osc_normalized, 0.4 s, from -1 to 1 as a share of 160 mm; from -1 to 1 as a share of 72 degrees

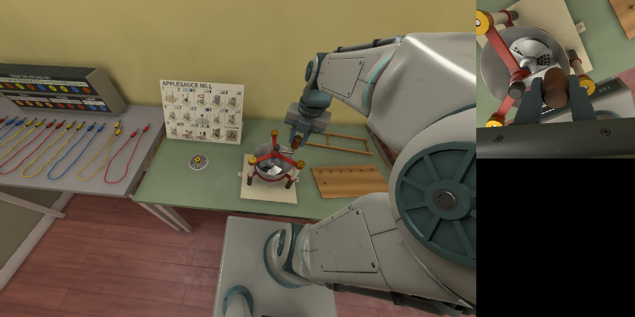R 374 7 257, 0 -1 -100, -35 -94 1, 26. Base. Camera -4 159 651, 58 7 -81, 12 -99 0

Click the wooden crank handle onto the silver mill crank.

[-0.002, -0.009, -0.127, 0.000, 0.000, 0.000, 0.70, 0.000, 0.000, 0.000]
